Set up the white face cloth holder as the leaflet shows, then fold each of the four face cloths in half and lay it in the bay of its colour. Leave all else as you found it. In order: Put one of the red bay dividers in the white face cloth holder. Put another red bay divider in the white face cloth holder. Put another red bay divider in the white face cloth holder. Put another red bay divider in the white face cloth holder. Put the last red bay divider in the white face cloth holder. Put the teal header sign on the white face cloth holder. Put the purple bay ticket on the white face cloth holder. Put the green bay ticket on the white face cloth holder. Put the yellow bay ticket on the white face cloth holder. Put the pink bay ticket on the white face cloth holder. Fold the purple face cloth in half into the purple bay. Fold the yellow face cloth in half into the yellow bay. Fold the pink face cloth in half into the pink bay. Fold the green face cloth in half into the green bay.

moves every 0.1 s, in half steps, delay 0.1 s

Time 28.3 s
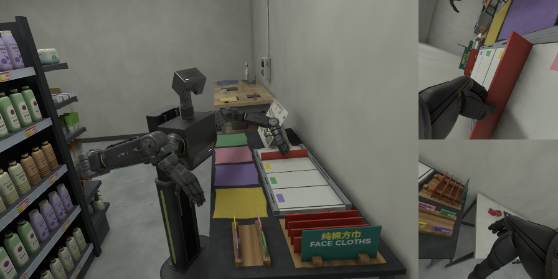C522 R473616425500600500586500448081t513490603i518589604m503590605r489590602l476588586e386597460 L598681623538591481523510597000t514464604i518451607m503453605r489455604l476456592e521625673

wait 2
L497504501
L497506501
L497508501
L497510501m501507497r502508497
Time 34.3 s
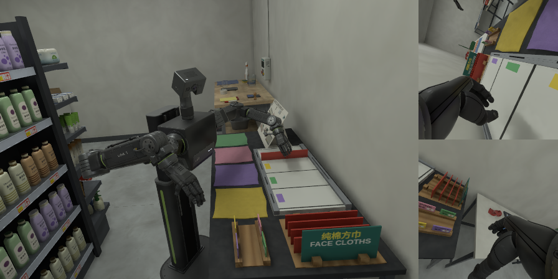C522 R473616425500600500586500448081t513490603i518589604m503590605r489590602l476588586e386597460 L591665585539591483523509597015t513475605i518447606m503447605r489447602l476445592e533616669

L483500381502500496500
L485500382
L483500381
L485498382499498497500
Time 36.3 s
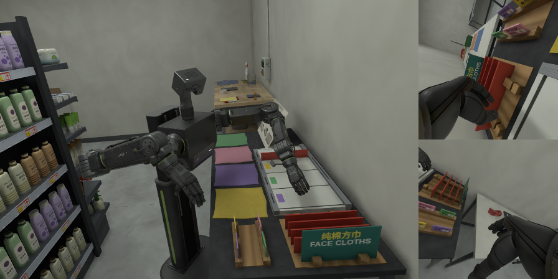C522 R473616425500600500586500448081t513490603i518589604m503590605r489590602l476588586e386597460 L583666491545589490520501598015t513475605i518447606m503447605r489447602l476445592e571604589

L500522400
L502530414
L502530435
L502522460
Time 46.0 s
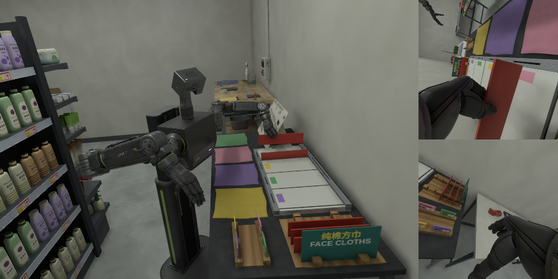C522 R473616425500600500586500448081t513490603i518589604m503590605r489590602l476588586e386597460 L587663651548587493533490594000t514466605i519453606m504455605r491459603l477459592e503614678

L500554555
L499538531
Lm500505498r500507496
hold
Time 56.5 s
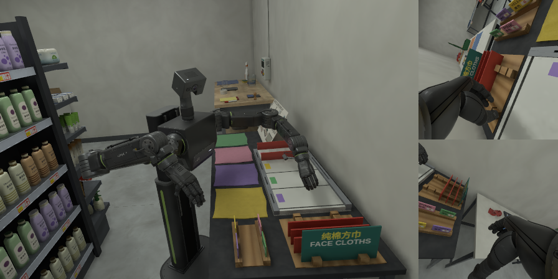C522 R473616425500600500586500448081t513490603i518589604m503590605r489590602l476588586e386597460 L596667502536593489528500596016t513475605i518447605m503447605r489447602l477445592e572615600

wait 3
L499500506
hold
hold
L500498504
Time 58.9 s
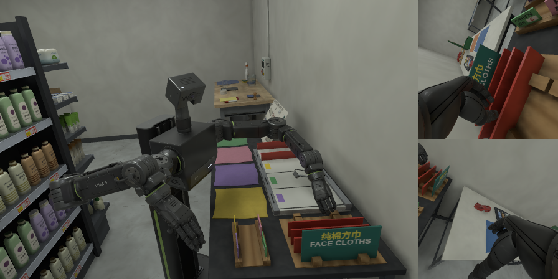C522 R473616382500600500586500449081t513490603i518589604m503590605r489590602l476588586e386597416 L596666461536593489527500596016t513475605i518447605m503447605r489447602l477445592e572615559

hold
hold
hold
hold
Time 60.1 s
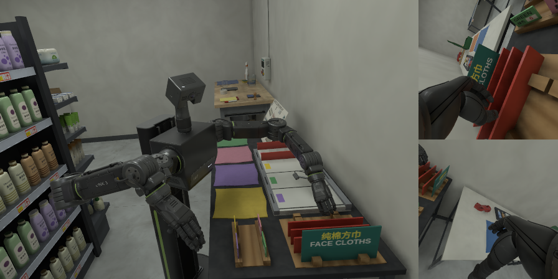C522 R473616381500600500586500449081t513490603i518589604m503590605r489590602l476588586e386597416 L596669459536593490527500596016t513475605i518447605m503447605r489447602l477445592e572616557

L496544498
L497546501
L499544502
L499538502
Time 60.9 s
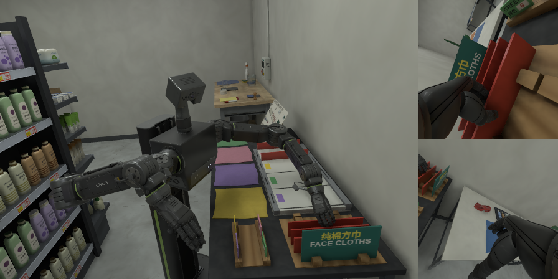C522 R473616381500600500586500449081t513490603i518589604m503590605r489590602l476588586e386597416 L595681458536593490527500596016t513475605i518447605m503447605r489447602l477445592e571622555

hold
hold
Lt500496500i500503500m500503500r500502500l500503500
Lt500494500i500505500m500505500r500504500l500505500
Lt500494500i500505500r500504500l500505500
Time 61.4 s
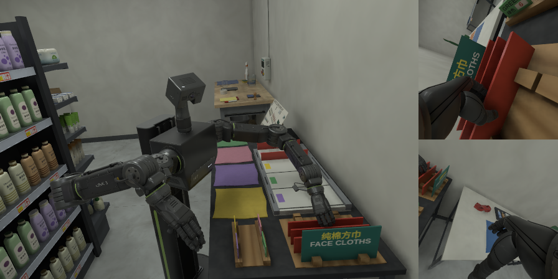C522 R473616381500600500586500449081t513490603i518589604m503590605r489590602l476588586e386597416 L596682458536593490527500596014t513474605i518447605m503447605r489447602l477446592e571623555

Lt500494500i500506500m501505500r500505500l500505500
Lt500494500i500506500m501505500r500505500l500505500
Lt500499499i499501499m500505500r500505500l500505500
Lt500495499i499504499m500500499r500506500l500506500
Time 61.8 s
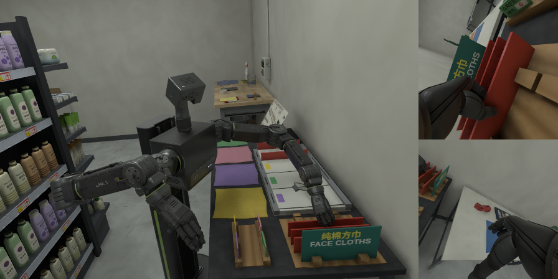C522 R473616381500600500586500449081t513490603i518589604m503590605r489590602l476588586e386597416 L596682458536593490527500596004t513469606i518452606m504454605r489453602l476452592e571622555

Lt501483493i499509496m500502498r500505500
Lt503472487i499515494m500505497
Lt504466481i499520491m500508496r501505498
Lr501506497
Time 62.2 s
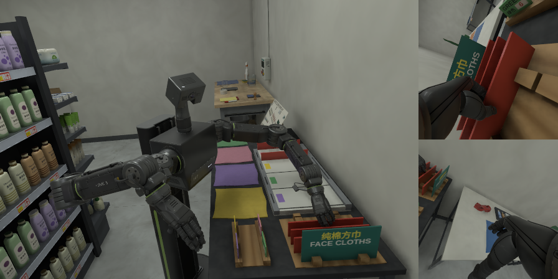C522 R473616381500600500586500449081t513490603i518589604m503590605r489590602l476588586e386597416 L596682459536593490527500596001t513467605i518452606m503454605r489457603l476458592e571623555

Lt503469483m501508496
hold
hold
L499478502500500500500
L498458504
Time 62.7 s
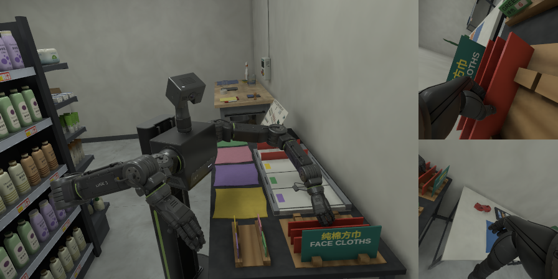C522 R473616381500600500586500449081t513490603i518589604m503590605r489590602l476588586e386597416 L596682459536593490527500596000t513466605i516453606m503455605r489458602l476458592e571623555

L498436512e505462516
L499428527
L500440555
L501460581t502469483i501521490m501506497
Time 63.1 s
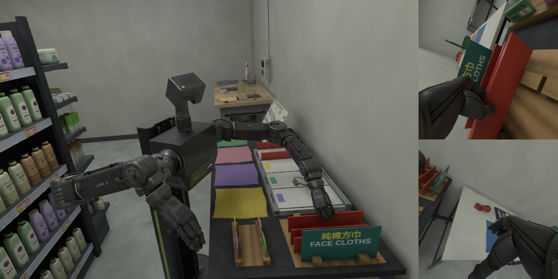C522 R473616381500600500586500449081t513490603i518589604m503590605r489590602l476588586e386597416 L596674460536593490527500596000t513466605i516452606m503455604r489459602l476458592e572618557

L501480598
L501490606
L500496607
L500498607
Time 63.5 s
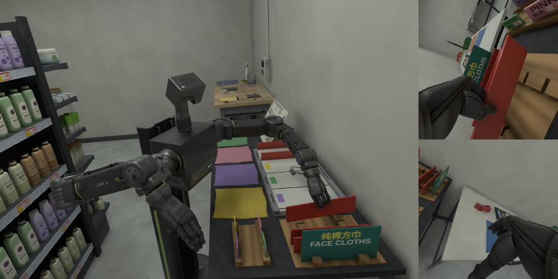C522 R473616381500600500586500449081t513490603i518589604m503590605r489590602l476588586e386597416 L596669473536593489527500596000t514466605i516452606m503456604r489460601l476458592e571615571

L501500610
L501500610t501469483i500521490r501502499e467494594
L502500613e462494589
L502500613e457490590
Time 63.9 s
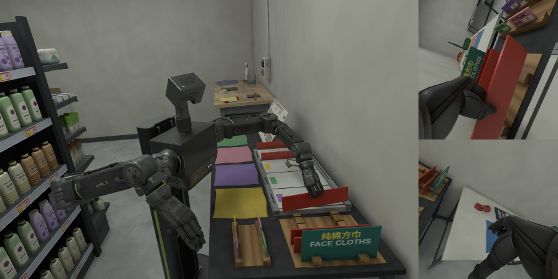C522 R473616381500600500586500449081t513490603i518589604m503590605r489590602l476588586e386597416 L596669490536593489527500596000t514466605i516452606m503456604r489460601l476458592e566615586

L502500613
L502500613
L502500613
L499500614
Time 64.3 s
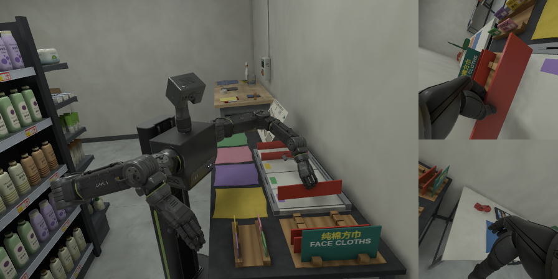C522 R473616381500600500586500449081t513490603i518589604m503590605r489590602l476588586e386597415 L597669508536593489527500596000t514466605i518452606m503455605r490459602l476458592e559614601

L501500615
L501500615
L502500613t500469483i498520490
L502500613
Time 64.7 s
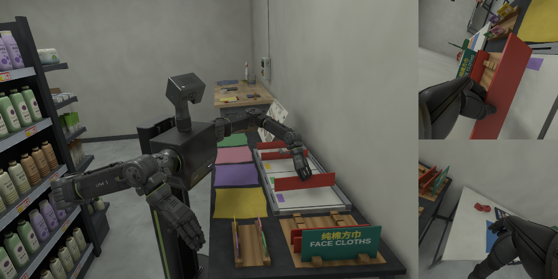C522 R473616381500600500586500449081t513490603i518589604m503590605r489590602l476588586e386597415 L597669526536593489528500596000t514466605i518452606m503455605r490459602l476458592e549614613

L500500612
L502498613
L500500612
L500500612
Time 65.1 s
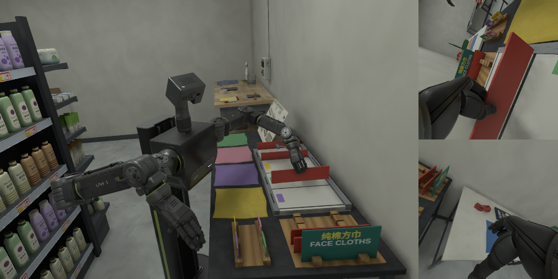C522 R474616381500600500586500449081t513490603i518589604m503590605r489590602l476588586e386597415 L597669544536593489528500596000t514466605i518453606m503455605r490458602l476458592e539612621

L500500612
L500500612
L501502610
L501506606e459500521
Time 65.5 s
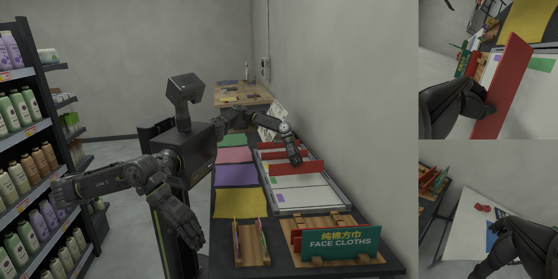C522 R474616381500600500586500449081t513490603i518589604m503590605r489590602l476588586e386597415 L597670562536593489528500596000t514466605i518453606m503455605r490458602l476458592e530611626

L500510591e471502516
L499510572e478504511
L500506546e487500507
Lt499469483r501505497e494500503
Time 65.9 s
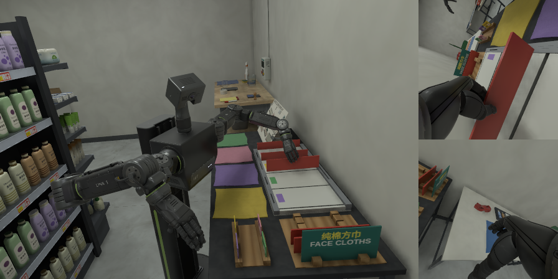C522 R474616382500600500586500449081t513490603i518589604m503590605r489590602l476588586e387597415 L598671577536593489528501596000t514466605i518453606m503455605r490458602l476458592e525611629

hold
hold
hold
L497498501
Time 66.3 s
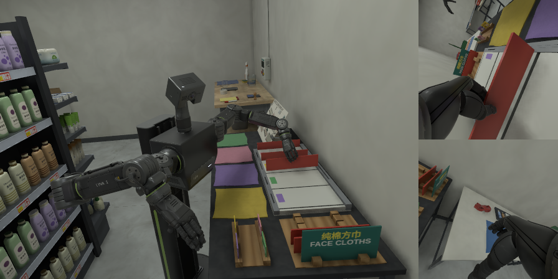C522 R474616381500600500586500449081t513490603i518589604m503590605r489590602l476588586e386597415 L598672580536593490528500596000t513466605i518453606m503455605r490458602l476458592e524611629

hold
hold
L496498498
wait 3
L497502501
L497504501502500501500
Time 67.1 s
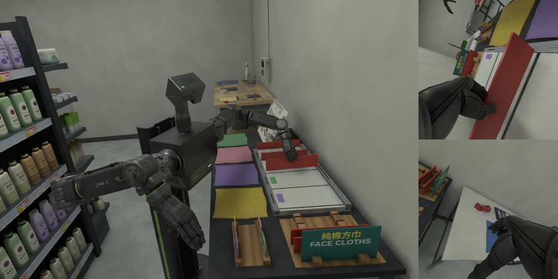C522 R474616381500600500586500449081t513490603i518589604m503590605r489590602l476588586e386597415 L597672580536593490528500596000t513466605i518453606m503455605r490458602l476458592e524611629

L499510502504500502500
L499514502
L499516502
L499518502502500501500
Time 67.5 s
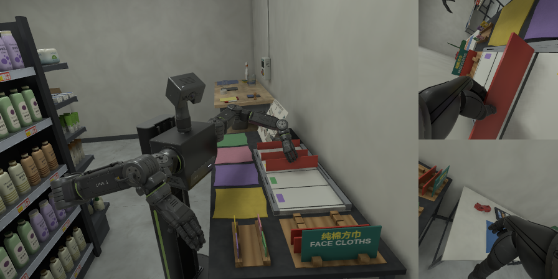C522 R474616381500600500586500449081t513490603i518589604m503590605r489590602l476588586e386597415 L597673580535593491528499596000t513466605i518453606m503455605r490458602l476458592e525611629

L497518501
L497518501
L498514499
L498512499
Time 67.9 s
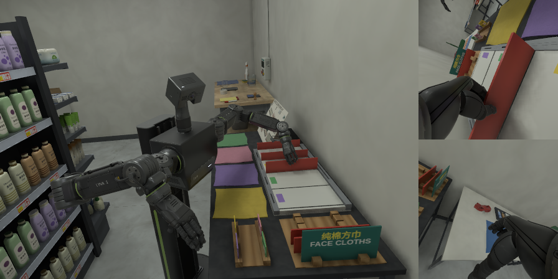C522 R474616381500600500586500449081t513490603i518589604m503590605r489590602l476588586e386597415 L597676580534593491528499596000t513466605i518453606m503455605r490458602l476458592e526611629

hold
hold
hold
hold
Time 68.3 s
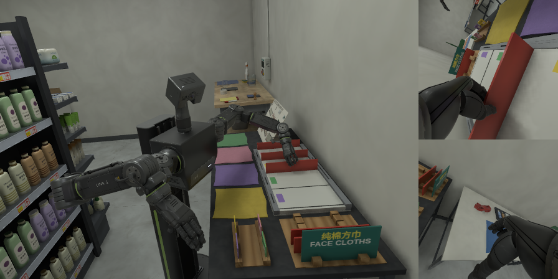C522 R474616381500600500586500449081t513490603i518589604m503590605r489590602l476588586e386597415 L597678580534594491528499596000t513466605i518453606m503455605r490458602l476458592e526611628

L499502502t499470483
L499506502
L497510501
L497510501
L498510499
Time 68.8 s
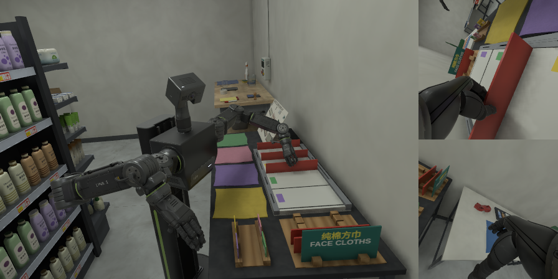C522 R474616381500600500586500449081t513490603i518589604m503590605r489590602l476588586e386597415 L597679580534594491528499596000t513466605i518453606m503455605r490458602l476458592e527611628

L498510499
L497510501
L497510501
hold
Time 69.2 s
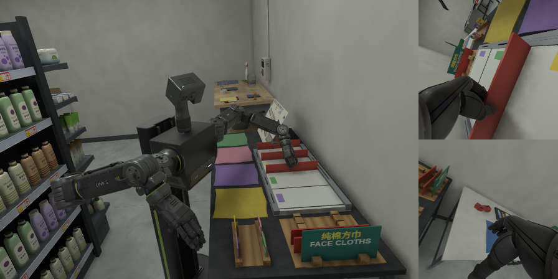C522 R474616381500600500586500449081t513490603i518589604m503590605r489590602l476588586e386597415 L597681580534594491528499596000t513467605i518453606m503455605r490458602l476458592e527611628

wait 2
L499502502t499476489i498515493m500504498r500503498
Lt499492497i499505498m500501499r500501499
Lt500501500i501499500m500499500r500499500l500499500
L500502500t500501500i502499500m500499500r500499500l500498500
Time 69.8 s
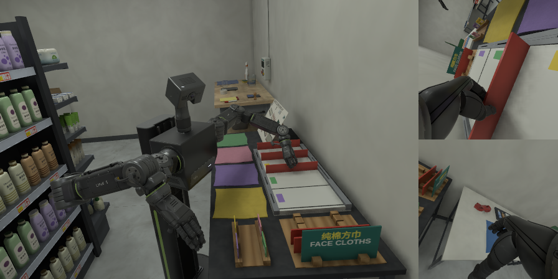C522 R473616381500600500586500449081t513490603i518589604m503590605r489590602l476588586e386597415 L597682580534593491528499596001t512467605i516452606m503455605r489458602l476458592e527611628

Lt500501500i501498500m500498500r500498500l500497500
Lt500502500i500498500m500497500r500497500l500497500
Lt500506500i500495500m500494500r500493500l500495500
Lt500506499r500493500l500490500
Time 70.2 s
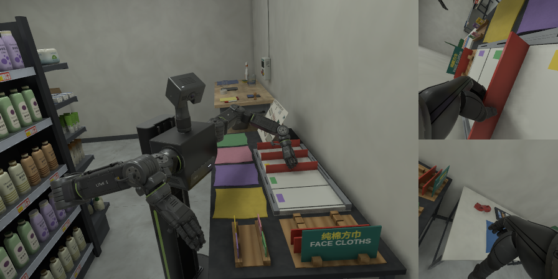C522 R473616381500600500586500449081t513490603i518589604m503590605r489590602l476588586e386597415 L597682580534594491528499596006t513469605i518450606m503453605r489456602l476455592e528612628

Li500498499r500493500
Lt500501500
Ll500497500
hold
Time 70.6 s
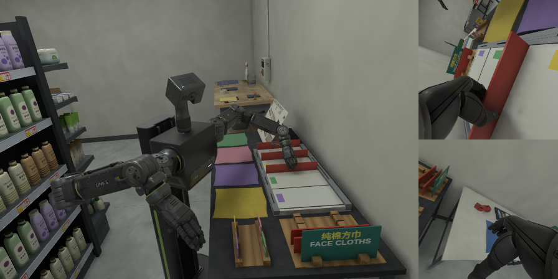C522 R473616381500600500586500449081t513490603i518589604m503590605r489590602l476588586e386597415 L597682580534594491528499596015t513475604i518447605m503448605r489448602l476446592e528612628

hold
hold
L497474501
L498450499
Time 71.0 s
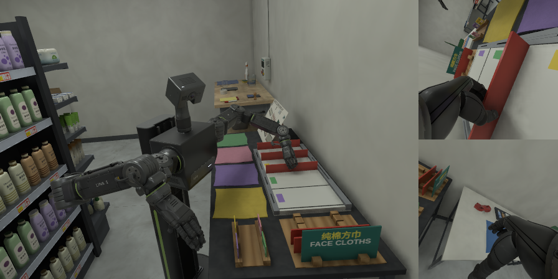C522 R474616381500600500586500449081t513490603i518589604m503590605r489590602l476588586e386597415 L597682580534594491528499596015t513474605i518447605m503447605r489447602l476445592e528612628

L498430487
L498426471
L497438435
L496456400
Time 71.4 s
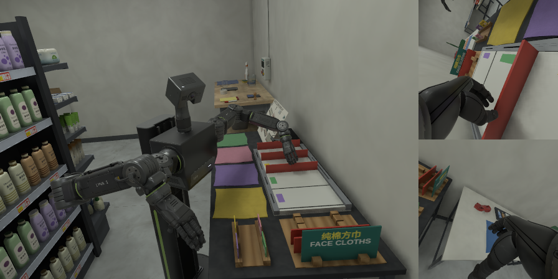C522 R473616382500600500586500449081t513490603i518589604m503590605r489590602l476588586e386597415 L597673578535593492527499596015t513474605i518447605m503447605r489447602l476445592e526611629

L497474377
L495486372
L495494372
L494498371
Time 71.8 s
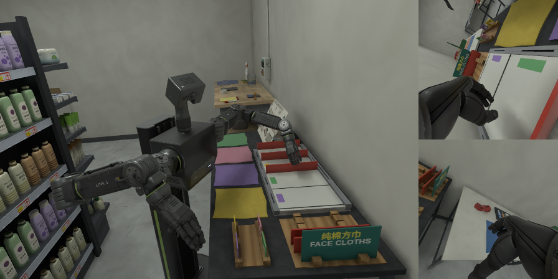C522 R474616381500600500586500449081t513490603i518589604m503590605r489590602l476588586e386597415 L597668561534594492527498596015t513474605i518447605m503447605r489447602l476445592e531611626

L494498371496502498500
L494498371
L494498371
L494498369e572508435
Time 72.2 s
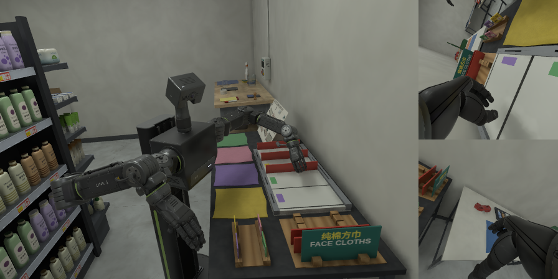C522 R474616381500600500586500449081t513490603i518589604m503590605r489590602l476588586e386597415 L597668541535593492528498596015t513474605i518447605m503447605r489447602l476445592e542613619

Re500500500 L494498369e573504426
L494498369
L494498371498500499500
L494496371
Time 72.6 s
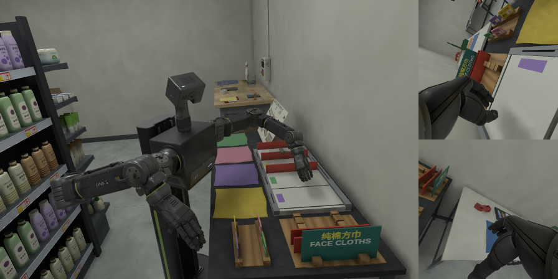C522 R474616381500600500586500449081t513490603i518589604m503590605r489590602l476588586e386597415 L597668519535593491528499596015t513474605i518447605m503447605r489447602l476445592e553614608

L495498372
L495498372
L495498372496500498500e549500395
Re500500500 L495498372
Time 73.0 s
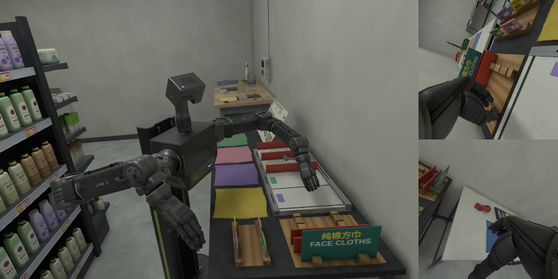C522 R474616381500600500586500449081t513490603i518589604m503590605r489590602l476588586e386597415 L596668498535593491528499596015t513474605i518447605m503447605r489447602l476445592e564615593

L494498374
L496498375
L495498376
L497500377
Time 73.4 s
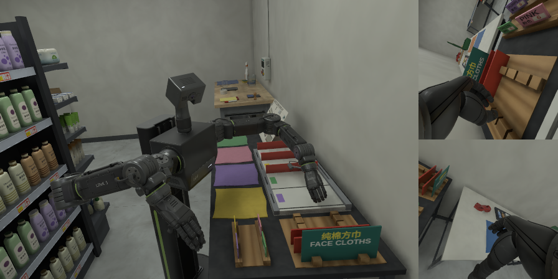C522 R473616381500600500586500449081t513490603i518589604m503590605r489590602l476588586e386597415 L596667478535593490528500596015t513474605i518447605m503447605r489447602l476445592e570615575

L498506380
L496514386
L497522402
L498526426
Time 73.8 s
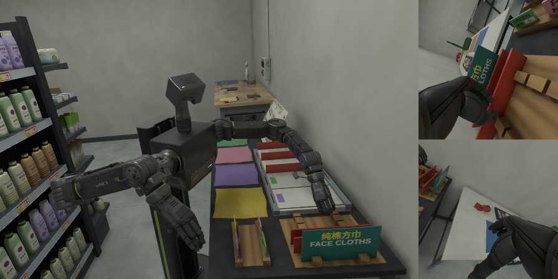C522 R473616381500600500586500449081t513490603i518589604m503590605r489590602l476588586e386597416 L595668458535593490528500596015t513474605i518447605m503447605r489447602l476445592e572616555

L500520454
hold
hold
hold
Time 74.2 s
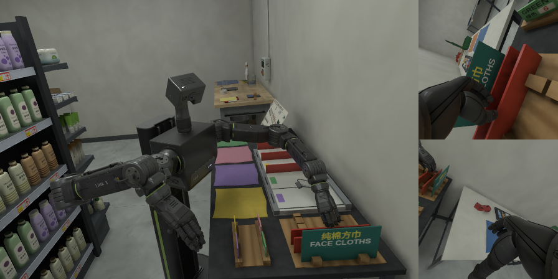C522 R473616381500600500586500449081t513490603i518589604m503590605r489590602l476588586e386597416 L595672448535593490528500596015t513474605i518447605m503447605r489447602l476445592e570619545

hold
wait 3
L502498505
hold
hold
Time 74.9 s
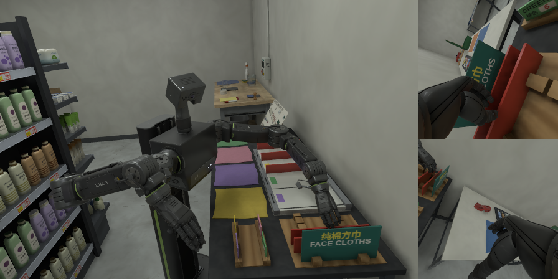C522 R473616381500600500586500449081t513490603i518589604m503590605r489590602l476588586e386597416 L595672447535593490528500596015t513474605i518447605m503447605r489447602l476445592e570619545

hold
hold
L499506502
L498514504
L498524504499500497500
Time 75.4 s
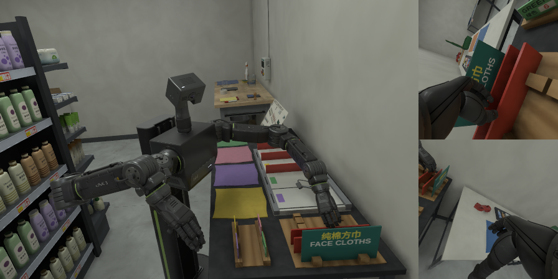C522 R473616381500600500586500449081t513490603i518589604m503590605r489590602l476588586e386597416 L595672448535593490528500596015t513474605i518447605m503447605r489447602l476445592e570619545

L498530504
L498536504
L498536504e497514494
L499532502
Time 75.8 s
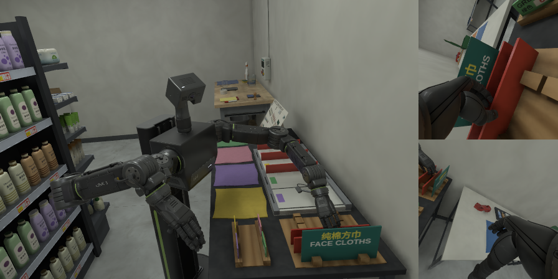C522 R473616381500600500586500449081t513490603i518589604m503590605r489590602l476588586e386597416 L595677448536593489528500596015t513474605i518447605m503447605r489447602l476445592e570622545

L499526502
L498516504
hold
hold
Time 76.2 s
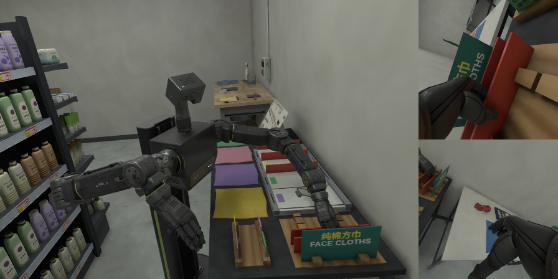C522 R473616381500600500586500449081t513490603i518589604m503590605r489590602l476588586e386597416 L595682448537592489528500596015t513474605i518447605m503447605r489447602l476445592e570623544

hold
Lt500496500i500501501m500502501r500502500l500503500
Lt500494500i500504501m500504501r500504500l500505500
Lt500494500i500505500m500505500l500506500
Lt500494500i500507500m500506500r500504500l501506500
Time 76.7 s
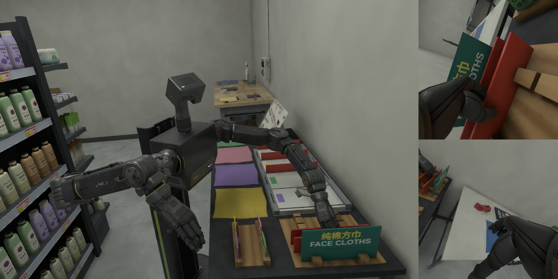C522 R473616381500600500586500449081t513490603i518589604m503590605r489590602l476588586e386597416 L595682448537592489528500596009t513470605i518449606m503450606r489450602l476448592e570624544

Lt500494500i500507500m500506500r500504500l501506500
Lt500499500i499501500m500505500r500504500l500505500
Lt501491497i499506498m500501499r500507500l500505500
Lt502478490i499513494m501503497
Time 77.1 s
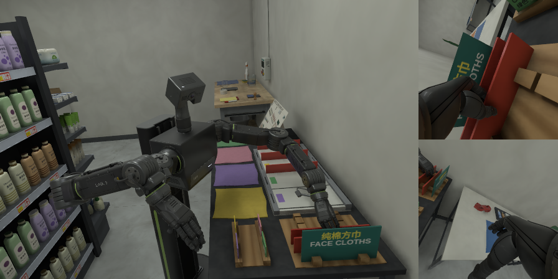C522 R473616381500600500586500449081t513490603i518589604m503590605r489590602l476588586e386597416 L595682448537592489528500596004t513470606i518452607m503455606r489454602l477455592e570624544

Lt504467482i499517491m501506495
Lt504467481i499518490
Lt503468483i498520490m500509496r501505498l500501500
L499498502t503470483i499521490r502507497
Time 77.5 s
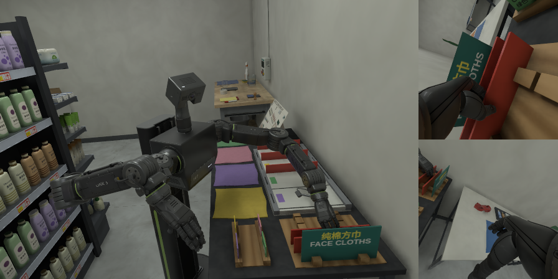C522 R473616381500600500586500449081t513490603i518589604m503590605r489590602l476588586e386597416 L595682448537592489528500596000t513465604i516452606m504454605r489457603l477458592e570624544

hold
hold
hold
L499480502
L498460504
